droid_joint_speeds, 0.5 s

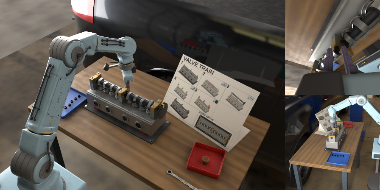R joints -9 36 -11 83 -13 72 21, 632 25 194, 0 -1 -100, -69 -72 0, 21. Torso joints 493. Base. Camera -224 -666 1030, 63 44 -64, 57 -82 0

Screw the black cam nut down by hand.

[0.32, -0.06, 0.52, 0.09, -0.32, -0.06, -1.80, 0.71, 0.000, 0.000, 0.000, 0.000]
